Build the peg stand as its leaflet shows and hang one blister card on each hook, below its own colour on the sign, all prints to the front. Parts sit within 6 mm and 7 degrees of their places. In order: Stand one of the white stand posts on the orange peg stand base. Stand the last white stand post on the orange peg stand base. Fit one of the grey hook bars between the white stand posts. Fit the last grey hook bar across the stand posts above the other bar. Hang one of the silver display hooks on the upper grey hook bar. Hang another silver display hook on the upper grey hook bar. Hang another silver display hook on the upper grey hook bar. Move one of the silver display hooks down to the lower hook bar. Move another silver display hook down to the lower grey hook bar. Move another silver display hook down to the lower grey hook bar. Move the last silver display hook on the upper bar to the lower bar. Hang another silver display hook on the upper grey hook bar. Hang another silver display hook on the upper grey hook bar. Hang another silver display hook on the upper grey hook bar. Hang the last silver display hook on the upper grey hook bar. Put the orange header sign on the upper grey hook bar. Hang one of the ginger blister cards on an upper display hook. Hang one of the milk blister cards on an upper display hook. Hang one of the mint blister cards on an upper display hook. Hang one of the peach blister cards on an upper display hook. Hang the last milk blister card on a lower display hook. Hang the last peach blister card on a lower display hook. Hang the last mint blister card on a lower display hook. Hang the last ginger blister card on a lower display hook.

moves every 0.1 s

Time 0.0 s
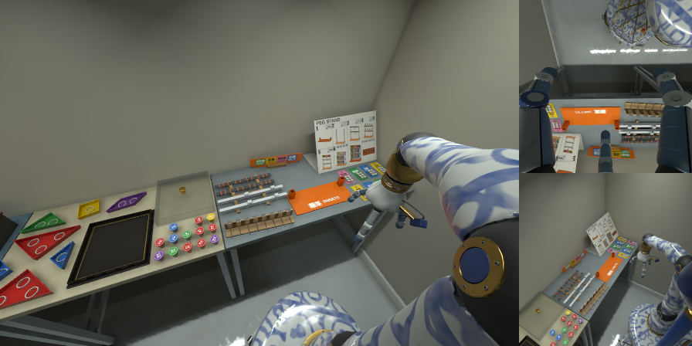C542 R579622332500600500402500522142t500418647i571541647m429541647e543535262 E512543

hold
B502501504
B505504515
B510508529
B516511542
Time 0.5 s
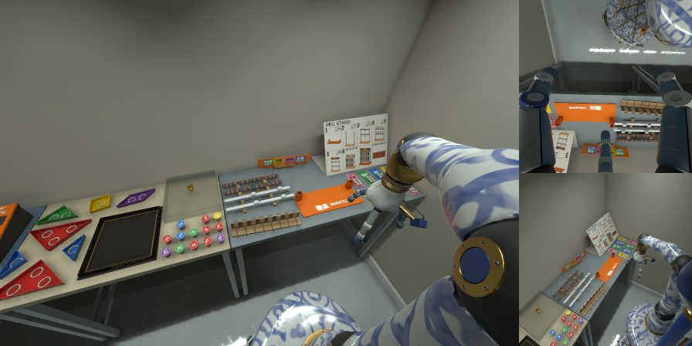C542 R579621332500600500402500522142t500418647i571541647m429541647e544535261 E512543

B520514554
B523518564
B525520570
B526520573
B526520573
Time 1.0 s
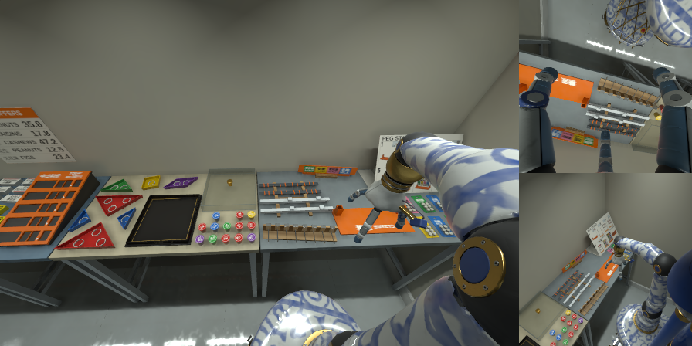C542 R579622332500600499402500522142t500418647i571541647m429541647e544535260 E512543

B525520570
B523518564
B519515554
B515511542
B511507528
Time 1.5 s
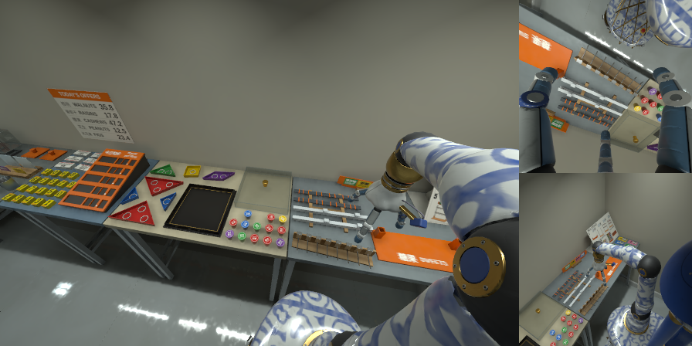C542 R579622332500600499402500522142t500418647i571541647m429541647e544535261 E512543

B505503514
hold
hold
hold
hold
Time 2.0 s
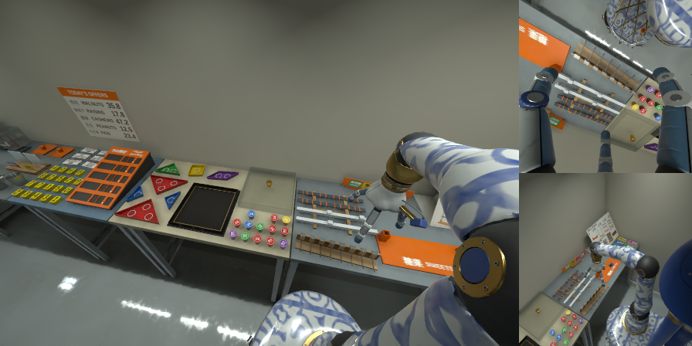C542 R579622332500600500402500522142t500418647i571541647m429541647e543535261 E512543

hold
E499500
E486502
E458506
E425512
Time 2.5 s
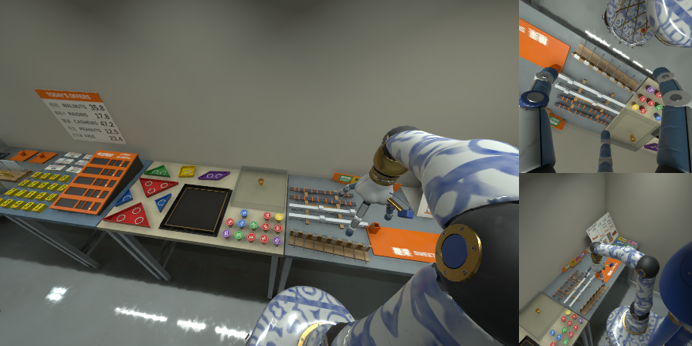C543 R569621339500600500401500513142t500418647i571541647m429541647e541535266 E507543

E400516
E392517
E405515
E435510
hold
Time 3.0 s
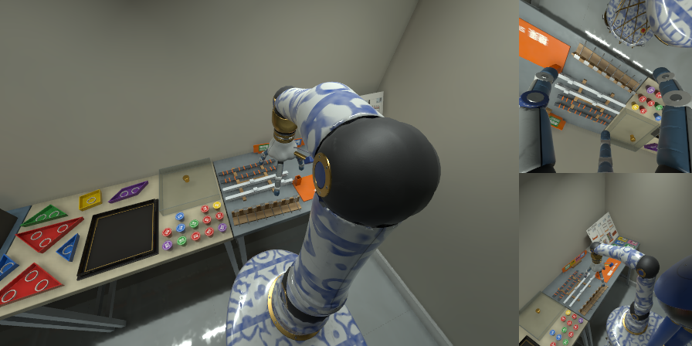C548 R512620362500600500406500465142t500418647i571541647m429541647e520533283 E480548

hold
hold
hold
hold
hold
R500500500500511500500t500502500i499499500m501499500
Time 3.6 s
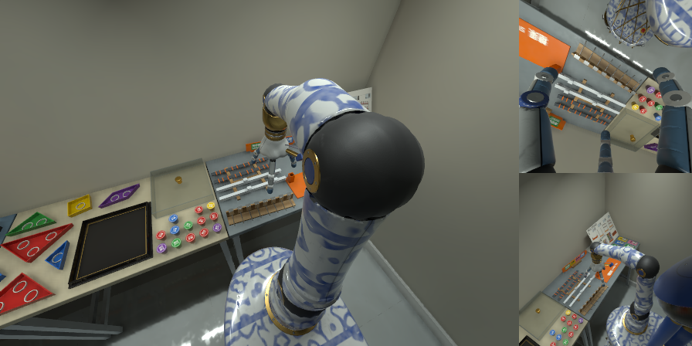C548 R508620362500600500407500465142t500418647i571541647m429541647e519533284 E478548

R500500500500523500500t500507500i494497500m506497500
R500500500500536500500t500512500i490494500m510494500
R500500500500546500500t500511500i490495500m510495500
R500500500500550500500t500509500i491495500m509495500
R500500500500551500500t500506500i491495500m509495500
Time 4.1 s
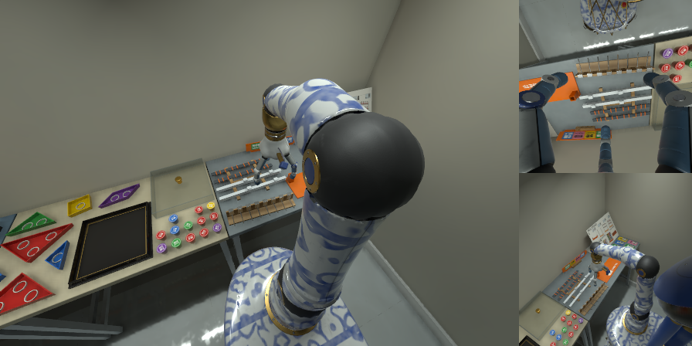C548 R508620362501600500408501539118t500433647i558534647m442534647e519533284 E478548

R500499500500552500500t500505500i491494500m509494500
R500499500500552500500t500505500i491495500m509494500
R500500500500551500500t500506500i491495500m509495500
R500500500500551500500t500507500i491495500m510495500
R500500500500551500500t500508500i491494500m510495500
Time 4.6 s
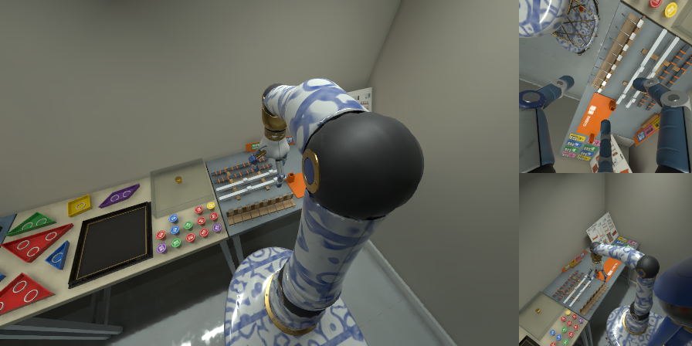C548 R508620362501600500480501598090t500442647i544526647m456526647e519533284 E478548

R500500500500551500500t500508500i490494500m510494500
R500500500500552501500t500508500i490494500m510494500
R500500500500552500500t500508500i489494500m511494500
R500499500500551500500t500509500i491495500m506497500
R500499500501551500500t500512499i495497499m505497499
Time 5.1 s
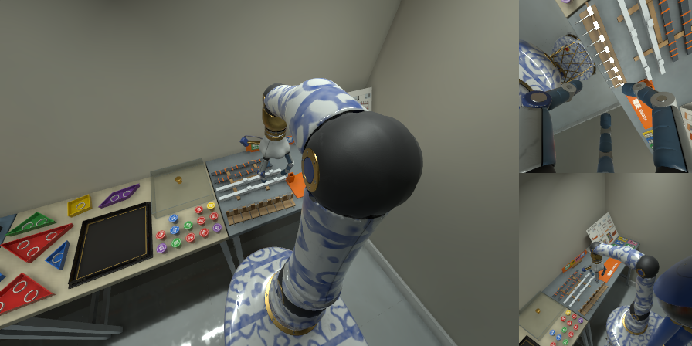C548 R508620362501600499561500579063t500454647i531518647m469518647e519533285 E478548

R501500500501552500500t500512499i497498499m503498499
R500500500500552500500t500502499i497499499
R500500500500551500500t500506498i488493496m512493496
R500500500500549500500t500502500i499500500m501499500
R500500500500541500500t500503501i502501501
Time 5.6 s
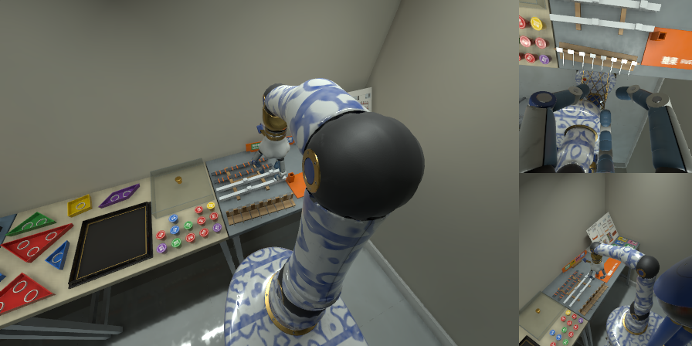C548 R508620362500600500599500489044t500465646i523514645m476514645e519533284 E478548

R499502502500531500500t500502501
R497513509500521501500t500503499i496497499m504497499
R495527517499516502500t500511496i485491494m515491494
R492539523499516502500t500501500i499499500m501499500
R490545526499518502500i506504502m494504502
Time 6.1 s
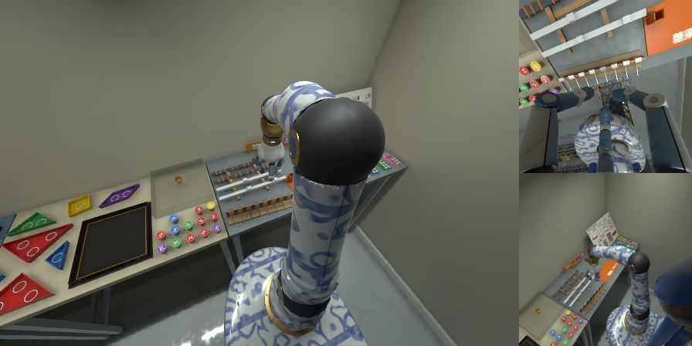C548 R506633370498600498588501452033t500471645i520511644m480511644e517535294 E478548

R488546526500519502500
R487545525500519502500t500498501
R486543522501519501500
R485541520501519500500
R485537517501519499500
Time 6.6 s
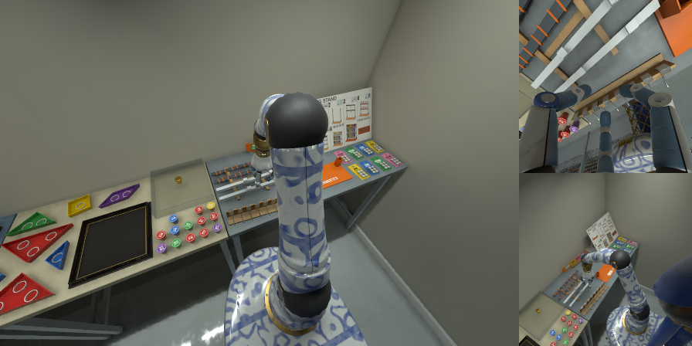C548 R499657382496600498565501424048t500468646i527516647m473516646e510544316 E478548

R486532515501519499500
R487526511501518498500
R489520508501517498500
R491514505501513498500
R494508503501509499500e487506503
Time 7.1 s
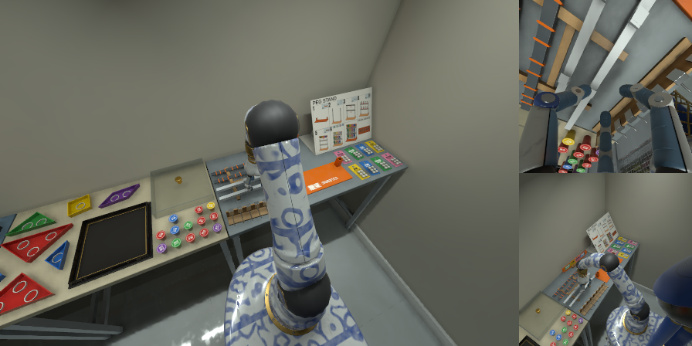C548 R493668386499600499540500408048t500468646i527516647m472516646e502551325 E478548

R497504502501505499500
hold
hold
hold
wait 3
R498515504499499500500e491510509
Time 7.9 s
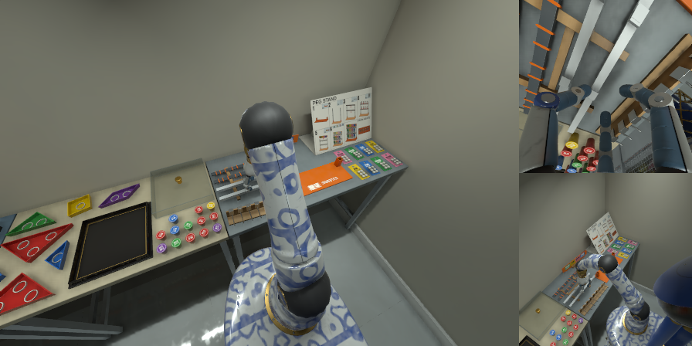C548 R492669387500600500537500407048t500468646i527516647m472516646e500552325 E478548

R496528507e485519517
R497527506499499499500e489517515
R499518503
R500513500501500500500
R500510500
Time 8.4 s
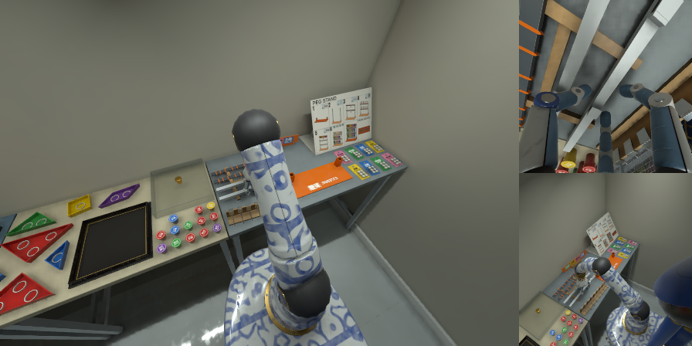C548 R491680389501600499539498408048t500468646i527516647m472516646e495559332 E478548

R500506500
hold
hold
Rt500502500i498498500m502499500
Rt500508500i493496500m507496500
Rt500511500i490494500m510494500
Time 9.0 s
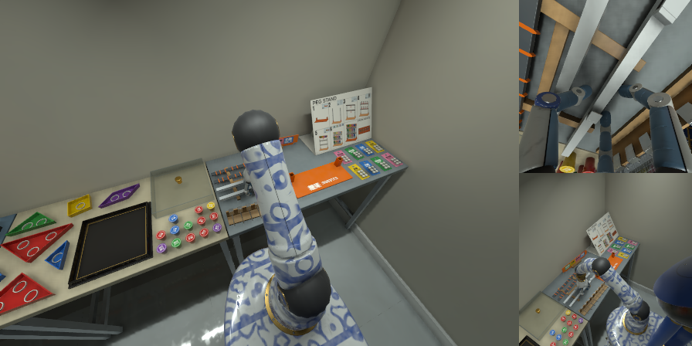C548 R491682389501600499539499408043t500470646i525515647m474515647e495560332 E478548

Rt500511500i489494500m510494500
Rt500512500i489494500m510494500
Rt500502500i498499499m502499499
Rt500505497i493495496m507496496
Rt500511493i486491490m514491490
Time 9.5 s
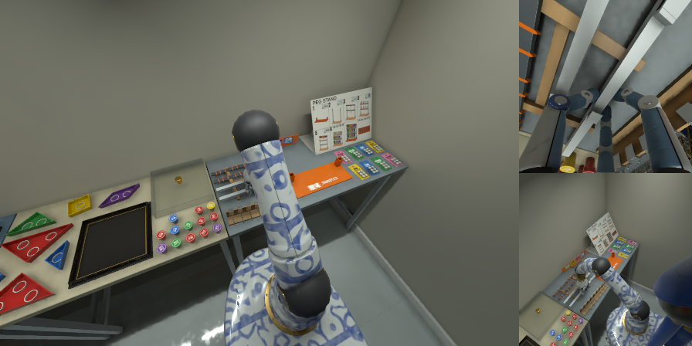C548 R491682389501600499539499408021t500480647i515510646m485510646e495560332 E478548

Rt500516491i482488488m518488488
Ri487490491m513490492
Rt500516493i489490493m511490493
Ri490490493
hold
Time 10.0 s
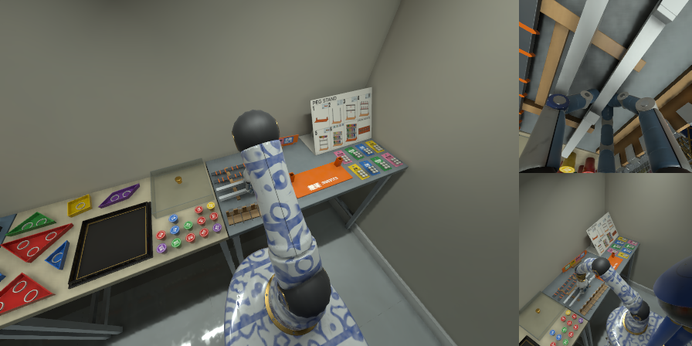C548 R491682389501600499539499408010t500481646i506507642m493507642e495560332 E478548

Rt500516492
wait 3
R500499500
hold
hold
R500491500
R500483500
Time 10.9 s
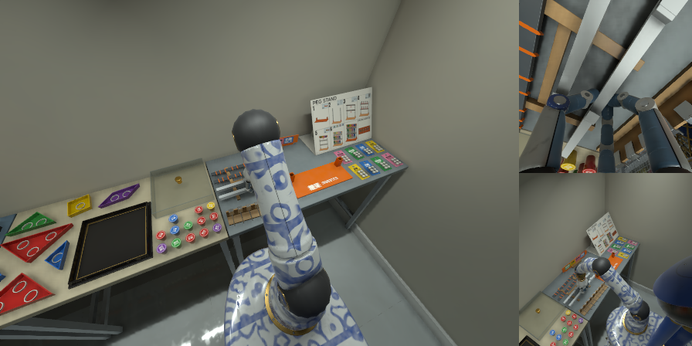C548 R491679389501600499539499408010t500481646i506507642m493507642e495559331 E478548

R501478500
R504476502501498501500
R515476510504493502500
R527476518508488503500
R535478523511485503500
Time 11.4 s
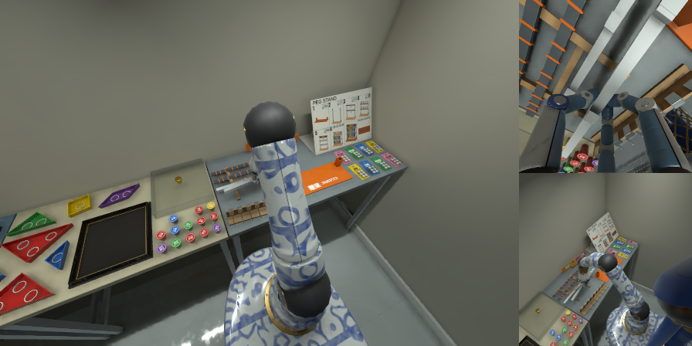C548 R497668393498600505547506412010t500481646i506507642m493507642e501553327 E478548

R539479525513485503500
R543479526513486501500
R545479526514486500500
R545480526515486499500
R547481525515487498500e535496496
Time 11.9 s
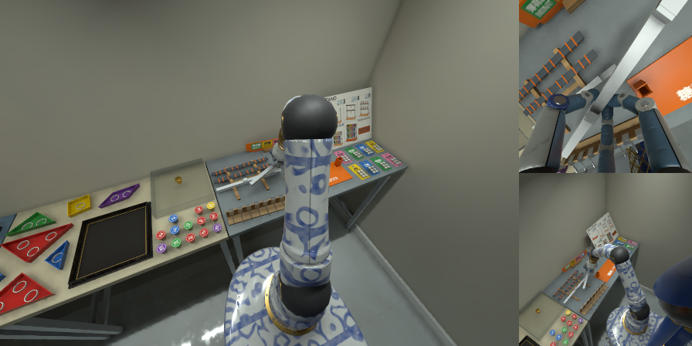C548 R522657409491595530570527434010t500481646i506507642m493507642e518548324 E478548

R547481524515487497500e536498495
R547481523515487496500e536499495
R545482522515488495500e536501495
R545483521516488495500e539503494
R544484518516488496500
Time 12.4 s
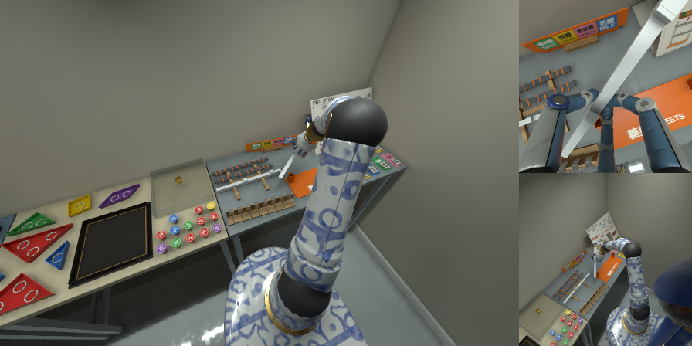C548 R547647421489584553585535461010t500481646i506507642m493507642e537549322 E478548

R542485516515488496500
R541486515515488495500
R539487514516488495500
R538488511516488496500
R537488509516488496500
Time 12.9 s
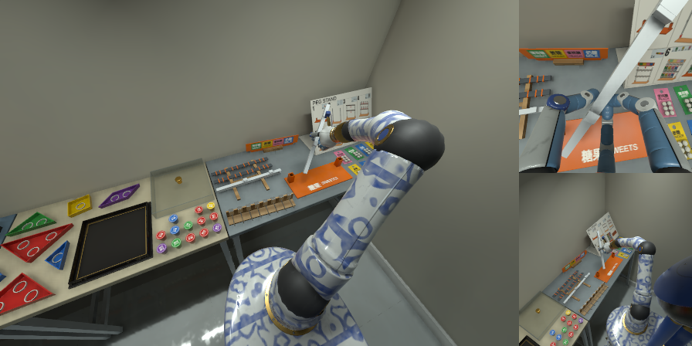C548 R568640429482569571594534490009t500481646i506507642m493507642e560555316 E478548

R534489507517489496500e554530479
R532490506517489496500
R531489503517489497500
R528490501517489497500
R526491499517489498500
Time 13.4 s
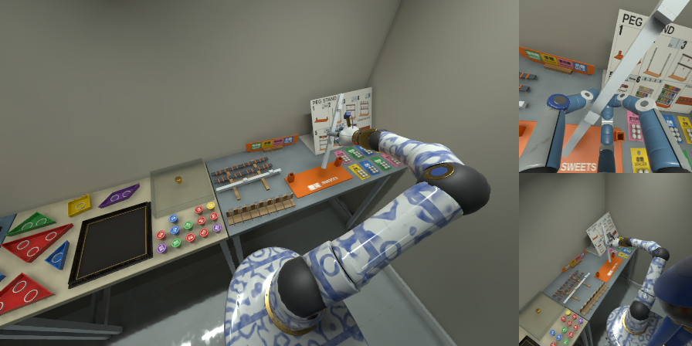C548 R585633431472547584595525518009t500481646i506507642m493507642e584571305 E478548

R524493497518489498500
R522493495518490498500
R520493493518490498500
R517494491518491498500
R516496489518491499500
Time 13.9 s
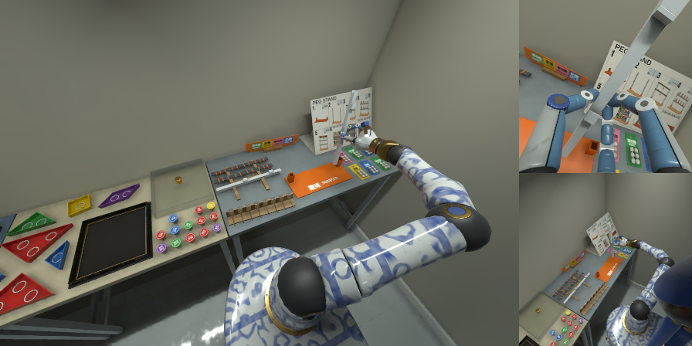C548 R595629428458521588591511541009t500481646i506507642m493507642e598593297 E478548

R513496488517492500500
R509496488516493500500
R506497490513494500500
R504498493509496500500
R502499497
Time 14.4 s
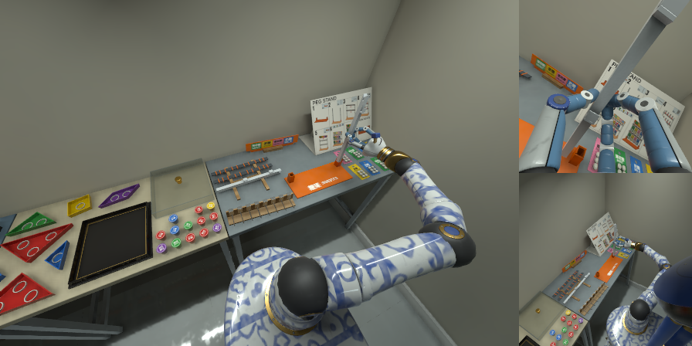C548 R599627422449501586586499551009t500481646i506507642m493507642e602609294 E478548

hold
hold
hold
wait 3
R505500508501500500500
R511501517
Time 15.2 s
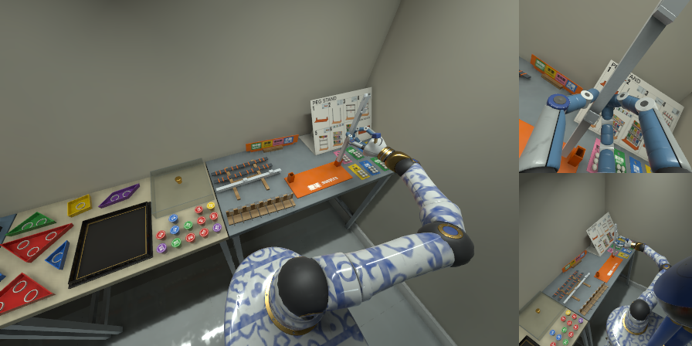C548 R600627424449500586586499551009t500481646i506507642m493507642e602610296 E478548

R513503521501500500500
R512504519501501500500
R508510512
R503516505
R501521501
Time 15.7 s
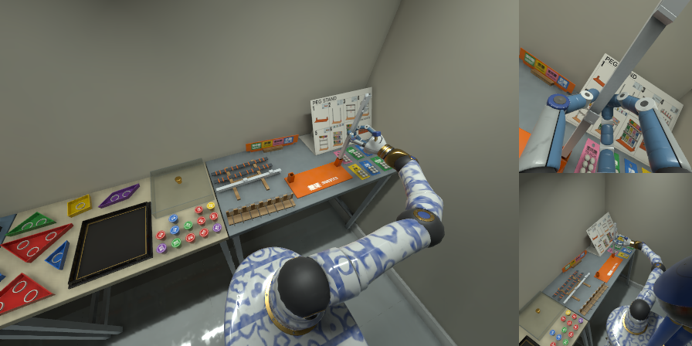C548 R605632431449500586586499551009t500481646i506507642m493507642e599615307 E478548

R500524500
R500525500
R500522500
R500513500
R500504500
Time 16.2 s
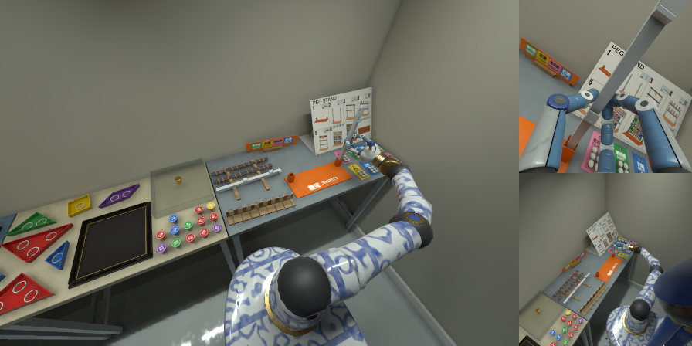C548 R605643431449499586586499551009t500481646i506507642m494507642e598622309 E478548

hold
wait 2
Rt500508497i495495497m505495497
Rt500499500i499500500m501500500
Ri501500500m499500500
Rt500499500i501501500m499501500
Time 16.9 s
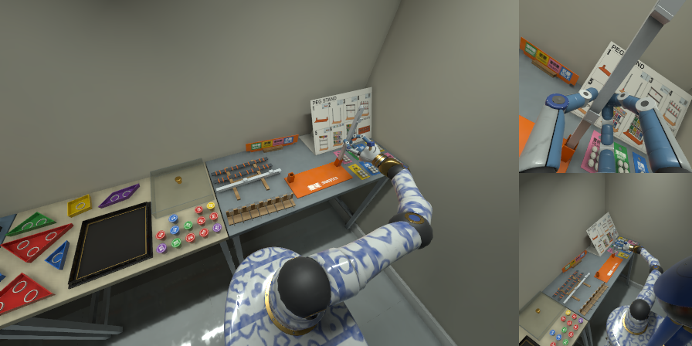C548 R605643431450500586586499550013t500479647i507508643m492508643e598622309 E478548

Rt500499500i502501500m498501500
Rt500498500i503501500m498501500
Rt500491500i513505502m488505502
Rt500492500i515505503m486505503
Rt500496500i513504503m487504503
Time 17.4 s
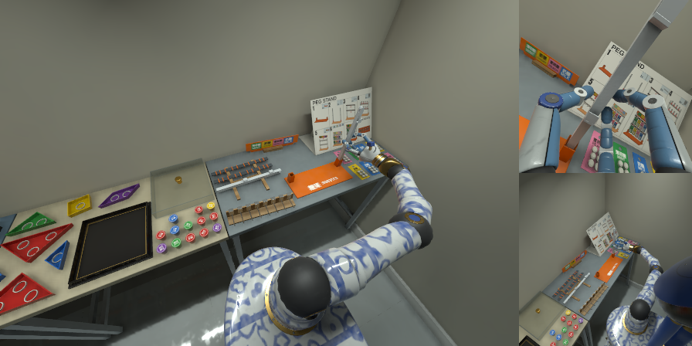C548 R605643431449500586586499550034t500471647i519513645m481513645e598622309 E478548

hold
Ri504501501m496501501
hold
hold
hold
R510500483
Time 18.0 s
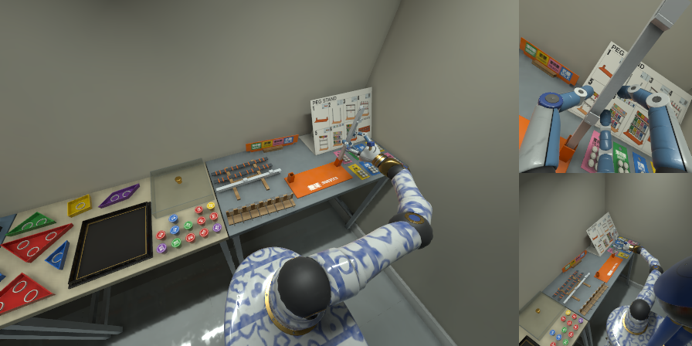C548 R606643431449500586586499551040t500471647i524514646m476514646e598622309 E478548

R519501468499502500500t500497500i503502501m497502501
R517500467495506503500i504502501
R507501476490509505500m497502500
R496502483487511506500e508478460
R489503486486512506500
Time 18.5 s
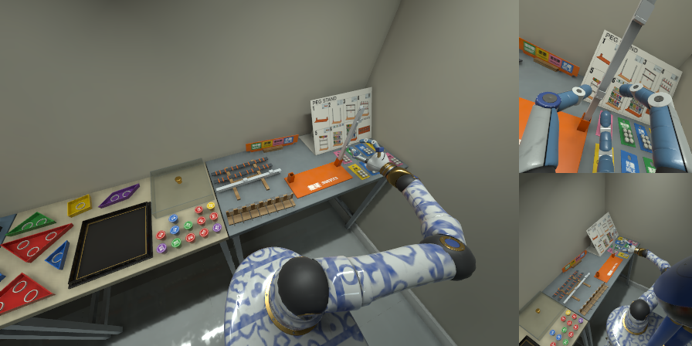C548 R610644417463509592592512536047t500468647i528516647m473516646e604615289 E478548

R482503489486512506500
R476505492486512506500
R471505494486512506500
R467505495486512506500
R463505496486512506500
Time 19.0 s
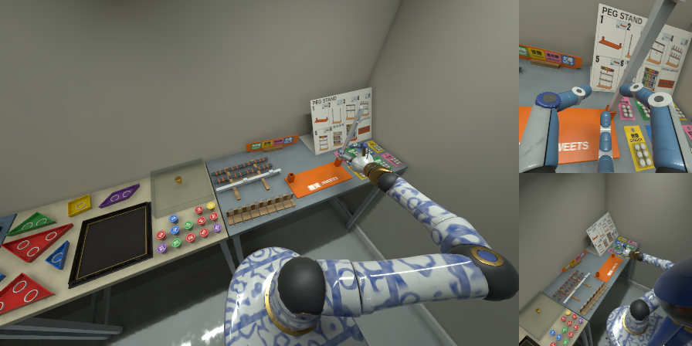C548 R596647414482530594595529509048t500468647i528516647m472516646e603602279 E478548

R460506496486512506500
R458507497486512506500
R456507498486512505500
R453507499485512505500
R451507499485512506500
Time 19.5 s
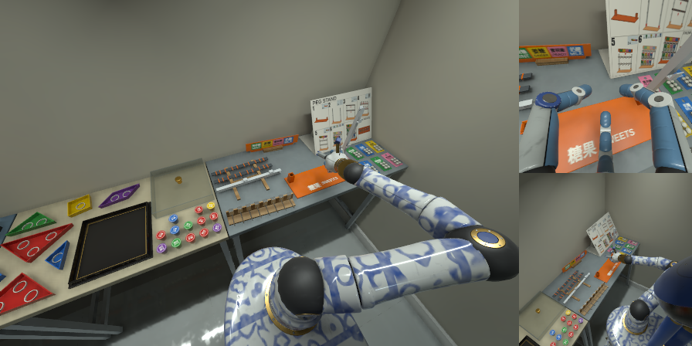C548 R573651412498552586590538480048t500468647i528516647m472516646e600593284 E478548

R450507499485512506500e487480537
R450507499485512506500
R449507499485511506500
R448507499485511506500e476484546
R448507499485511506500e473489547
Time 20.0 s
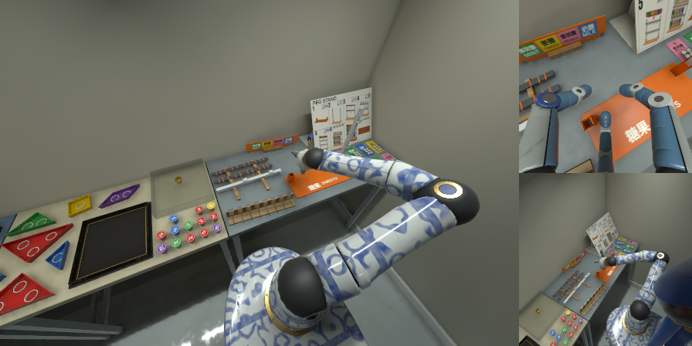C548 R546656411506573568578539451048t500468647i528516647m472516646e591583306 E478548

R448507499485511506500e470492546
R449508498485511505500e468496545
R449508498485511505500e468500543
R450508497485510506500e467503540
R451508496485510506500e467506537
